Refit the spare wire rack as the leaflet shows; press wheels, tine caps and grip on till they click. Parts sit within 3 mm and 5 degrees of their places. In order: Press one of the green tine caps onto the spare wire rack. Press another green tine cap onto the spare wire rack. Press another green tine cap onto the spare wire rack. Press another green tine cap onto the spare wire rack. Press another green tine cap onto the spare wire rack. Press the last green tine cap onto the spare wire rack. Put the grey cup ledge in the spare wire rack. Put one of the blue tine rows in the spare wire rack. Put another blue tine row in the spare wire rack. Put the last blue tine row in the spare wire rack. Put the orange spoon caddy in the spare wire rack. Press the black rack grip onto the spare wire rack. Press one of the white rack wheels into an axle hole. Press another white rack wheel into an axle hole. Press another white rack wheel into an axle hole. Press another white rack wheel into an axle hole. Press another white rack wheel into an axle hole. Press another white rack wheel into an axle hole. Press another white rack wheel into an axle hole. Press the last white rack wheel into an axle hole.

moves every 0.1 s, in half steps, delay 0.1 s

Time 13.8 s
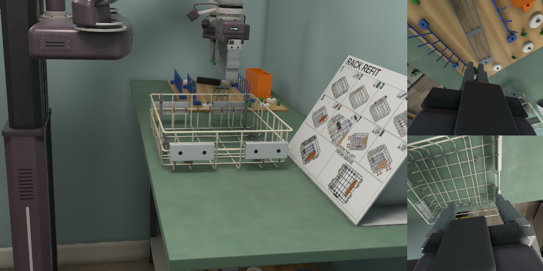C517 R516559559500600500519500402094e479443565 L516576706500600502575501434011e479461689

L516498363498518498500
L514498362501520496500
L516500363501520492500
Re500500500 L516500363502520490500e508498410
L518500363504520489500
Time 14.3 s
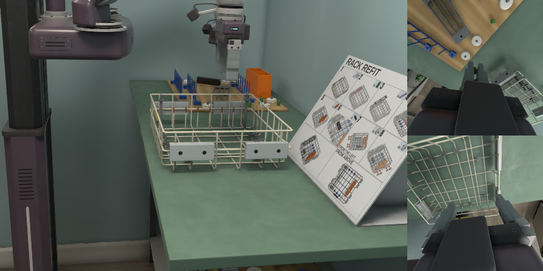C517 R516559558500600500519500402094e479443565 L521576670503600503563501422011e482459666

L518500365506520489500
L518502365506518489500
L517508369506518489500
L515522381504518489500
L509548412504514490500
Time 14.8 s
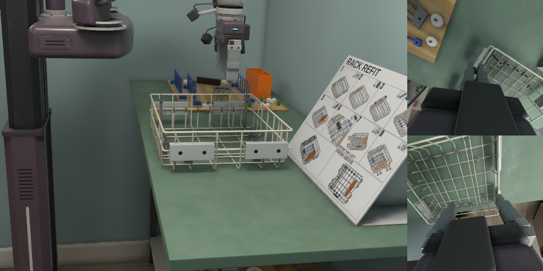C517 R516559558500600500519500402094e479443565 L526577635514599509548501413011e482462642

L503564448
L500550478
L499526496498502498500
hold
hold
